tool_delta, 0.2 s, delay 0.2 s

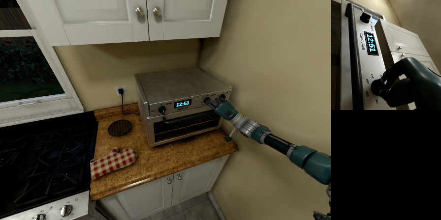R 241 371 557, -33 0 94, -74 -61 -27, 6, tips 20 37 123, 22 64 126, 6 53 122, -10 43 56, -22 42 51. Base. Head -14 37. Camera 1616, 0 61 79, 100 0 0

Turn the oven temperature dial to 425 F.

R501501502502501442494t491530484i498477491m500495497r500500500l501499501 B500500500
